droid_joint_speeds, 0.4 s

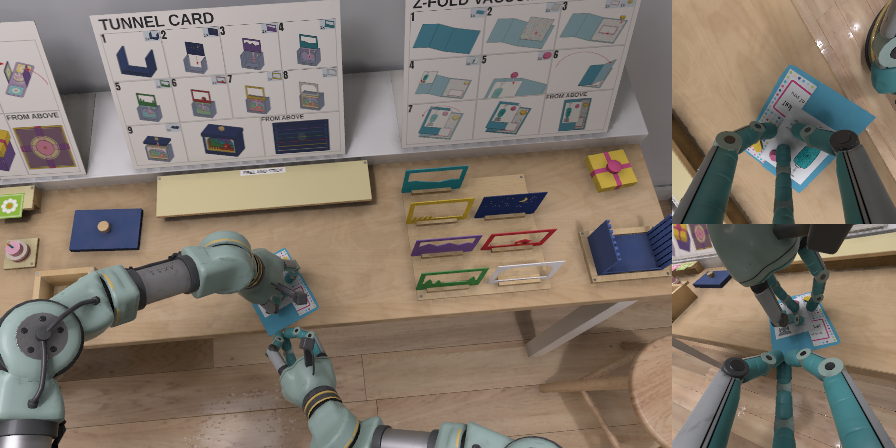R joints 78 11 -120 101 12 -54 -111, 529 120 40, 61 60 -53, 24 -77 -59, 3, tips 0 -10 147, 8 5 146, -8 5 147. L joints 91 26 -124 72 116 -48 71, 629 163 20, 22 -21 -95, -94 -29 -15, 20, tips 0 18 146, 15 -9 147, -16 -10 147. Torso joints 373. Base. Camera 341 -24 1081, 38 10 -92, 26 -96 0

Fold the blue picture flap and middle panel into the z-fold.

[0.00, 0.00, 0.00, 0.00, 0.00, 0.00, 0.00, 0.98, 0.000, 0.000, 0.000, 0.000, 0.000, 0.000, 0.000, 0.000, 0.000, 0.00, 0.00, 0.00, 0.00, 0.00, 0.00, 0.00, 0.76, 0.000, -0.007, -0.001, 0.000, 0.000, 0.000, 0.004, 0.007, 0.000, 0.000, 0.000, 0.000, 0.000]
